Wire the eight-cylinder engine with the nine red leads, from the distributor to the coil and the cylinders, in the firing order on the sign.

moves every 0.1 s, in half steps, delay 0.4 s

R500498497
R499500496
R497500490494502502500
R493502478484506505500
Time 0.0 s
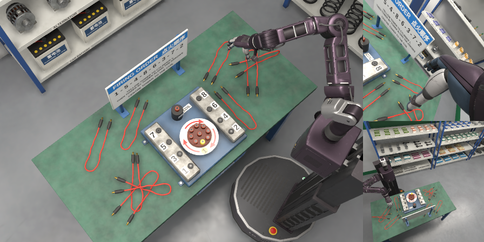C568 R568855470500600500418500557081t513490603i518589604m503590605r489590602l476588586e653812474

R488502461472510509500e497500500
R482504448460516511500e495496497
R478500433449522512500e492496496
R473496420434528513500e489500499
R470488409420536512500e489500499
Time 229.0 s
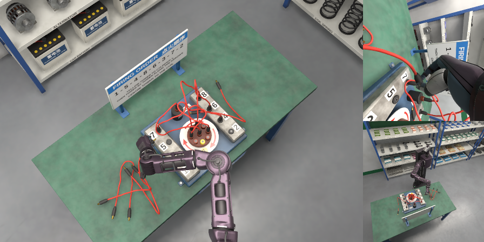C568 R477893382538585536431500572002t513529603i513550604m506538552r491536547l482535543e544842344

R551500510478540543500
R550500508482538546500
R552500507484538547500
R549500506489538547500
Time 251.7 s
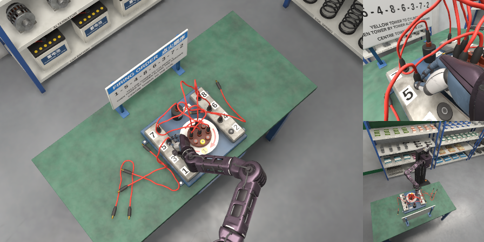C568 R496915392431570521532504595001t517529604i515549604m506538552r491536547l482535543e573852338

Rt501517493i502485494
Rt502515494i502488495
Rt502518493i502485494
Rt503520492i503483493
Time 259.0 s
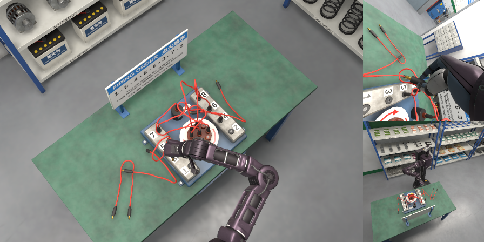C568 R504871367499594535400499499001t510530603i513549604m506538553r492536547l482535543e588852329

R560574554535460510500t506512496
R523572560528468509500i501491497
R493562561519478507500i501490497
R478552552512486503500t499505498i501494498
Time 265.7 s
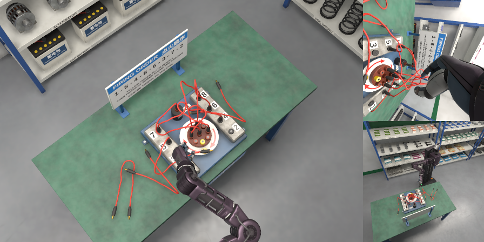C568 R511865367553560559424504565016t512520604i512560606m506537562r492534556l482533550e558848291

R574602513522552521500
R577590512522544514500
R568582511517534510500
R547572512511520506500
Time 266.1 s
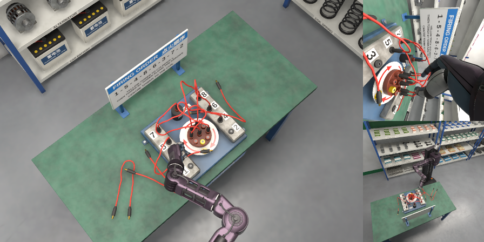C568 R512889373559567545450487585016t512520604i512560606m506537562r492534556l482533550e553848296

R529558511
R511534506
R504512500
hold
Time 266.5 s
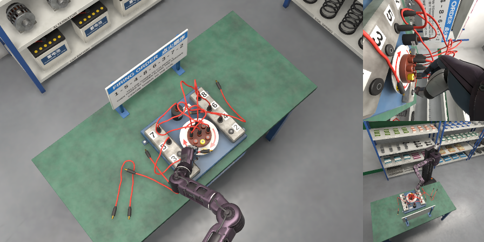C568 R527906376564567537476472593016t512520604i512560606m506537562r492534556l482533550e549850299

R499498498
hold
hold
hold
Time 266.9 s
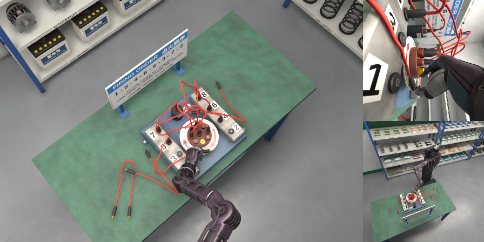C568 R529912377565567537478471593016t512520604i512560606m506537562r492534556l482533550e547850300

hold
hold
Re497496503
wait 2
Re499500503
Re499500503
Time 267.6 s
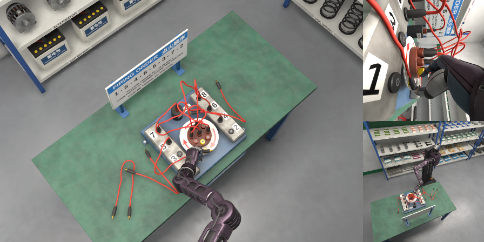C568 R529912377565567537478471593016t512520604i512560606m506537562r492534556l482533550e547850300

Re499500503
Re499500503
Re499500503
Re499500503
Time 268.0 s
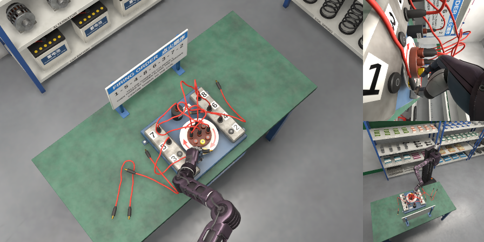C568 R529912377565567537478471593016t512520604i512560606m506537562r492534556l482533550e547850300

Re499500503
Re499500503
Re499500503
Re499500503
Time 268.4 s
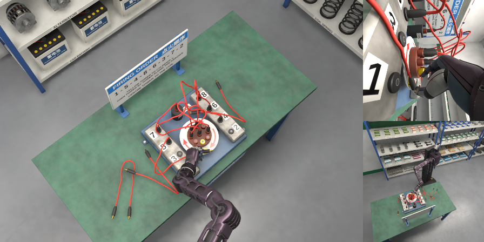C568 R529912377565567537478471593016t512520604i512560606m506537562r492534556l482533550e546850300

Re499500503
Re499500503
Re499500503
Re499500503
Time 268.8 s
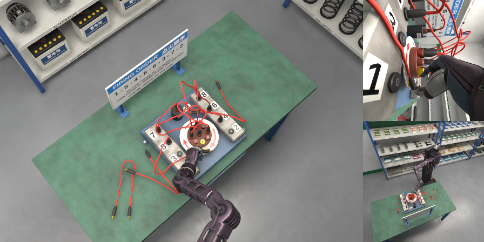C568 R529912377565567537478471593016t512520604i512560606m506537562r492534556l482533550e546849300

Re499500503
Re499500503
Re499500503
Re499500503
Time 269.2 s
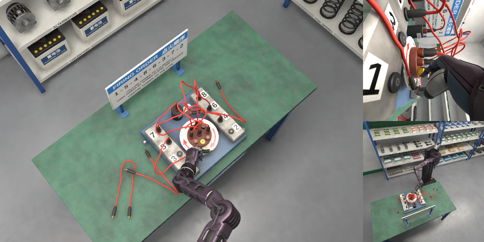C568 R529912377565567537478471593016t512520604i512560606m506537562r492534556l482533550e546849300

Re499500503
hold
hold
R512506501
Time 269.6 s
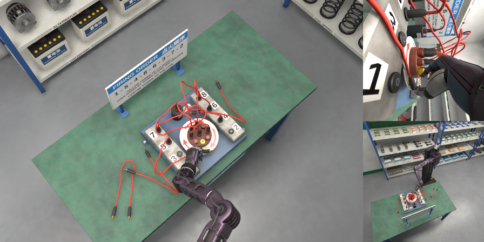C568 R529912377565567537478471593016t512520604i512560606m506537562r492534556l482533550e546849300

R524514505499500498500
R532520508
R527524508t500503501i500497500
R517524508t501504500i501493499r500500499
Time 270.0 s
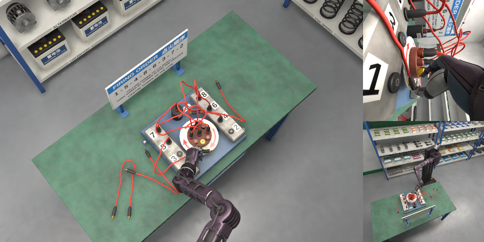C568 R529912377565567537478471593016t512520604i512560606m506537562r492534556l482533550e546849300

R507522506t500502500i500497499r499500500
R499514503t500501500
hold
Ri501497500
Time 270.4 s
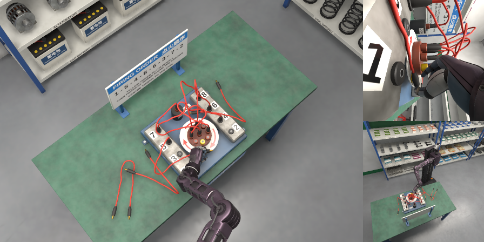C568 R535916379565567536477471593014t512521605i512559606m506537562r492534556l482533550e545850301

Rt500505500i501499500r501500500
hold
Rt500505500
Rt500505500
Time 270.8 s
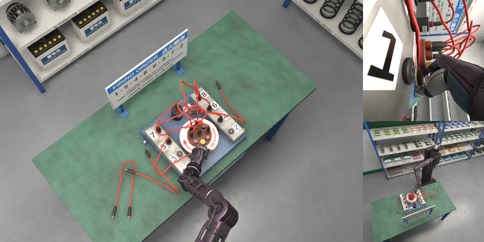C568 R535919380565567536477471593013t512523605i512560606m506537562r491534556l482533550e544851301

Rt500504500
Rt500504500
Rt500504500
Rt500504500
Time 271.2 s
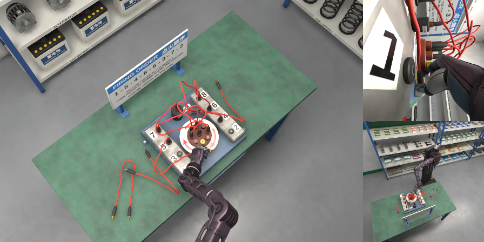C568 R535919380565567536477471593009t513528605i512561606m506537562r492534556l482533550e544851301

Rt500505500
Rt500501499i501496499
Rt500505498i501491498m500500499r500500499l500500499
Rt501509496i502486497m500500497r500500497l500500498
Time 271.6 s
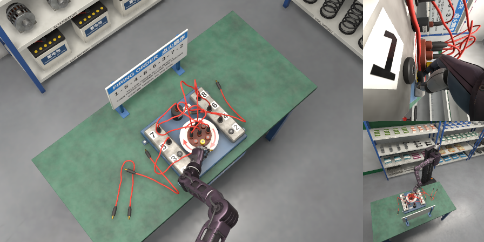C568 R535919380565567536477471593004t513532605i512561606m506537562r492534556l482533550e544851301

Rt501512495i502483496
Rm500500497l501500498
Rm500500497r500500498l501501498
Rt501509496r500500498
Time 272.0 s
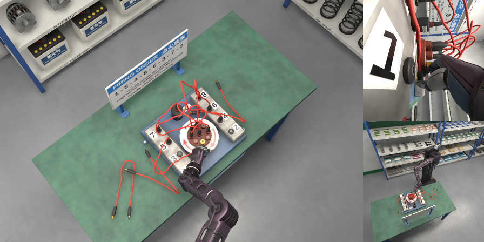C568 R535919380565567536477471593000t513536604i512560605m506537562r492534555l482533549e544851301

Rm500500497r500500498l500500498
Rr499500498l500500498
hold
Rm500500498r500500498l500500498
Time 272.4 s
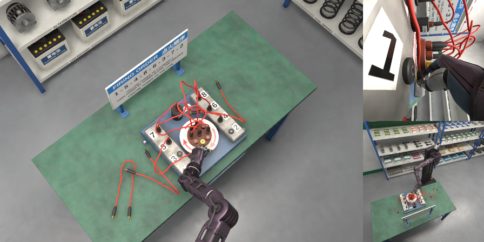C568 R535919380565567536477471593000t513538603i512559605m506537558r492534552l483534547e544851301

Rt500505498i501492498m500500499r500500499l500500499
Rt500501500i500499500m500500501r500500501l500500501
Rt500498500i500502500
Rt500497500i500502500m500500501
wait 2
R500500500
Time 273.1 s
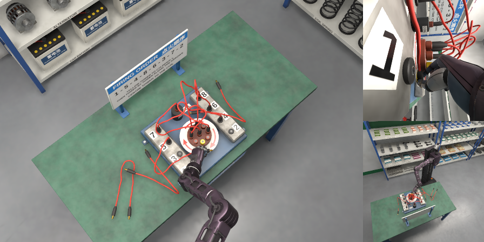C568 R535919380565567536477471593000t513537603i512561605m506537555r492534550l482534545e544851301

R500502500
R501504502t500500501i501499500m499500507r500500505l500499505
hold
R500502500
Rt500502501
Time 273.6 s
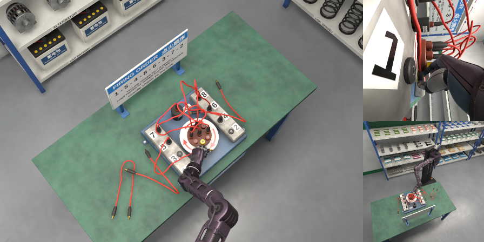C568 R535919380565567536477471593002t513535603i512562605m506537556r492534550l482534546e544851301

Rt500501500
Rt501504498i501493499m500500499r500500499l501500499
Rt502509496i502488498m500500497r500500497l501500498
Rt502511495i503484497
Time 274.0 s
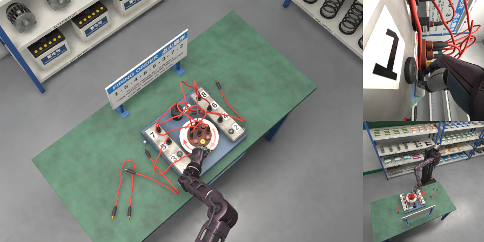C568 R535919380565567537477471593002t512534604i512562605m505536562r492534555l482533550e544851301

Rm500500497l501500498
Rm500500497r500500498l501500498
Rr500500498
Rm500500497r500500498l500500498
Rr500500498l500500498
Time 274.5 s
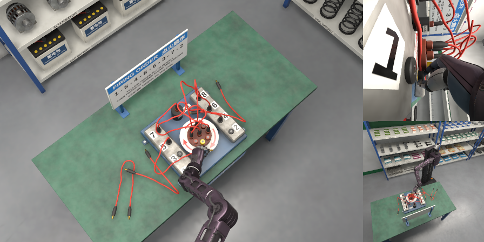C568 R536919380565566537477471593000t513537603i513560605m505537559r492534553l482533549e544851301

Rt501507497i501489498
Rt500503499i500496499m500500501r500500501l500500501
Rt500499500i500501500
Rt500498500i500502500
hold
